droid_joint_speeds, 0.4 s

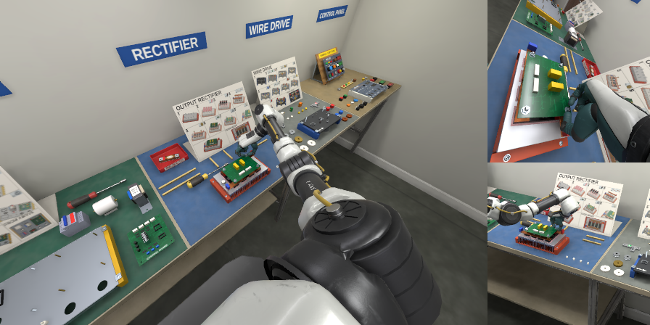R joints 38 38 52 70 -90 -81, 506 -446 81, 5 8 -100, 48 87 9, 6, tips 18 32 106, 18 62 108, 7 44 74, -10 40 66, -21 39 59. Torso joints 447. Base. Head -40 48. Camera 52 -57 698, 51 -43 -74, -64 -77 0

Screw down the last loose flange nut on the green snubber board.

[0.00, 0.00, 0.00, 0.00, 0.00, 0.00, 1.00, 0.000, 0.013, 0.000, 0.000, -0.011, 0.000, 0.000, 0.000, 0.000, 0.000, 0.000, 0.000, 0.000, 0.000, 0.000, 0.000, 0.000, 0.000, 0.000, 0.00, 0.00]
